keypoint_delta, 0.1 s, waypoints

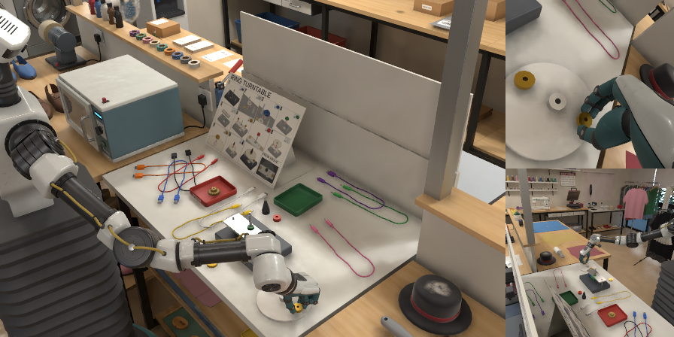R 68 1068 970, 0 100 0, 76 0 66, 17, tips 15 31 125, 24 64 125, 7 62 126, -10 40 63, -21 39 57. Camera 1955, -2 55 83, 100 5 0

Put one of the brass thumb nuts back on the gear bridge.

R494437517506499513489499488t502516495i499494498m500492497r499501494l500502495
